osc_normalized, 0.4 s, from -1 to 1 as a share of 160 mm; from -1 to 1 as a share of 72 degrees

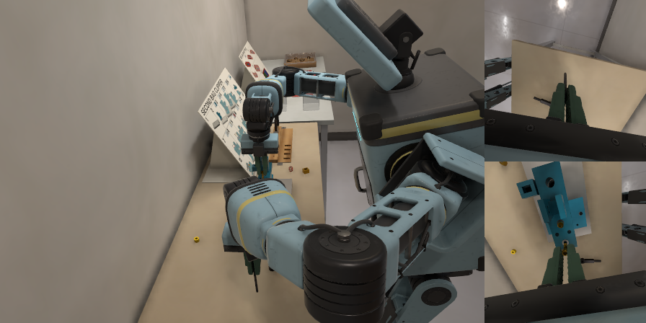R 384 -110 241, 1 0 -100, -100 0 -1, 9. L 367 270 220, 0 0 -100, 100 0 0, 5. Base. Camera 243 826 851, 18 -84 -52, -98 -15 -11

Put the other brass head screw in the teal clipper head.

[0.003, -0.004, -0.052, 0.000, 0.000, 0.000, 1.00, 0.000, 0.000, 0.000, 0.000, 0.000, 0.000, 0.99, 0.000, 0.000, 0.000]
